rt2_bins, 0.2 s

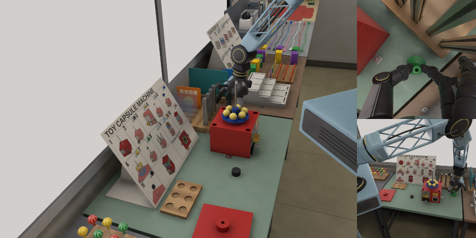R 794 84 36, 5 15 -99, 100 -4 4, 13, tips 0 -19 175, 30 107 170, 0 18 178, -30 107 170. Camera -342 672 785, 82 -24 -52, -32 -94 -7

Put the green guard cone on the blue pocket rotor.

0 128 128 134 128 128 128 255 128 128 128 128 124 130 128 128 128 128 124 130
